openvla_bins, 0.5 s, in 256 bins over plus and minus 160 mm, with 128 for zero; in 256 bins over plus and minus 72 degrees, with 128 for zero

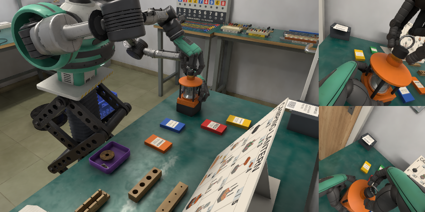R 122 -137 962, 0 85 52, 87 26 -43, 32, tips 14 23 124, 24 70 125, 6 70 125, -10 40 63, -21 39 57. L 131 -39 1035, -42 85 -33, -86 -25 44, 70, tips 15 -5 125, 24 -90 126, 6 -91 125, -10 -43 56, -22 -42 51. Base. Camera 561, -1 -86 -52

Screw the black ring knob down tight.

127 128 128 127 41 75 83 128 128 128 128 128 128 128 128 128 128 128 130 127 128 129 128 128 128 128 128 128 148 128 128 128 128 128 128 128 128 128 128 128 128 128 128 128 128 128 128
